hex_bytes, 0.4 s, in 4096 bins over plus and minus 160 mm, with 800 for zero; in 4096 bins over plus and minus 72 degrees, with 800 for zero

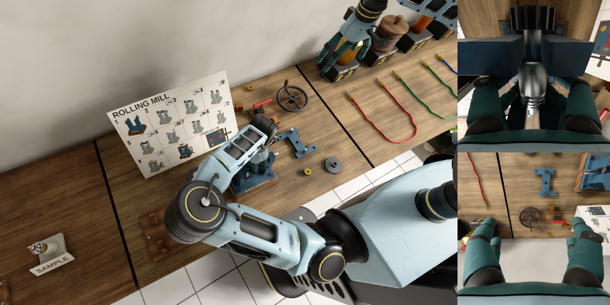R 352 521 545, 0 100 0, -90 0 -43, 112, tips 19 -66 131, 19 66 131, -19 66 131, -19 -66 131. L 108 769 308, 0 100 -1, -43 0 90, 38, tips 19 25 132, 19 -28 132, -19 -28 132, -19 26 132. Base. Camera 915, 3 91 40, 100 -4 0

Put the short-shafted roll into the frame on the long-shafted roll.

7FC8028018008008000008008008008008008008008008008008008007FF80669E800800800D928007C47F380085E7ED8008537E58007CC7ED800800800
